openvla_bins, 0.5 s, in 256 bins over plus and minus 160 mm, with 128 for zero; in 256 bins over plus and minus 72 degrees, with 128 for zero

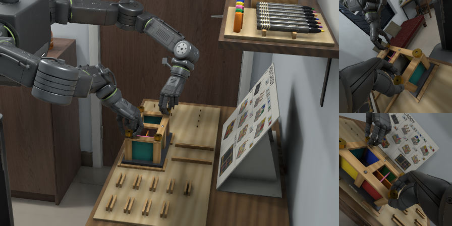R -123 57 1567, -5 89 45, 100 7 -2, 20, tips 10 22 104, 20 55 105, 5 56 105, -9 36 47, -18 35 43. L -6 -11 1717, -4 90 44, 48 -37 79, 20, tips 15 -23 104, 21 -56 105, 5 -55 105, -8 -35 47, -18 -35 43. Base. Camera 868, 4 -90 -44

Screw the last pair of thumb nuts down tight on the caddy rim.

127 127 128 130 62 96 94 128 123 128 128 132 128 128 132 128 128 128 128 128 128 128 128 126 128 131 67 98 93 128 133 128 128 124 128 128 124 128 128 129 128 128 128 128 128 128 128
